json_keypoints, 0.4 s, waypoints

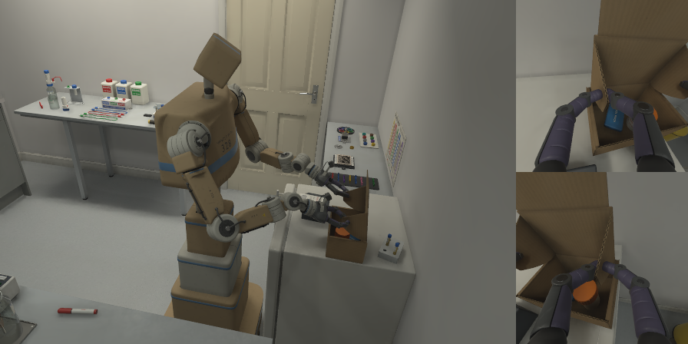R 588 -136 182, 90 23 -37, 19 -97 -15, 0, tips 0 -8 145, 0 7 145. L 593 50 183, 89 -28 -37, -24 -96 15, 0, tips 0 9 145, 0 -5 145. Base. Camera 444 -1260 991, -15 86 -49, 98 20 4
{"right": {"points": [480.5, -164.0, 226.9, 586.4, -126.3, 183.8, 590.2, -145.8, 180.8], "thumb": [0.0, -7.8, 145.3], "index": [0.0, 6.9, 144.5]}, "left": {"points": [486.5, 84.1, 227.3, 590.4, 40.7, 184.6, 595.2, 59.9, 181.5], "thumb": [0.0, 9.2, 145.1], "index": [0.0, -5.4, 144.7]}, "base": [0.0, 0.0, 0.000]}

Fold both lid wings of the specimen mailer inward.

{"right": {"points": [458.7, -161.4, 188.0, 566.6, -124.2, 149.6, 570.3, -143.6, 146.5], "thumb": [0.0, 2.7, 139.6], "index": [0.0, -7.8, 138.0]}, "left": {"points": [464.9, 81.7, 189.5, 570.7, 38.5, 151.3, 575.5, 57.7, 148.1], "thumb": [0.0, -2.2, 139.7], "index": [0.0, 9.0, 137.7]}}
